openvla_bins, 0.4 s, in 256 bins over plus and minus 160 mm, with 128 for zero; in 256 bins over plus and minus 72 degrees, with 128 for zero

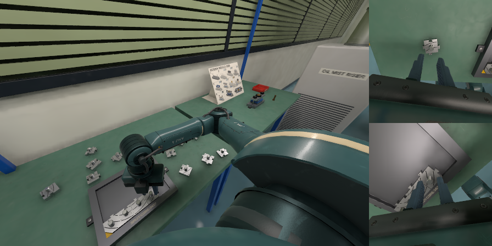R -118 232 423, 0 80 59, 100 -2 2, 28. L -429 294 253, 1 80 59, 86 -31 41, 28. Base. Camera 497, 0 -81 -59

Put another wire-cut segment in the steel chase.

166 101 150 128 128 128 66 128 128 128 128 128 128 67 128 128 128
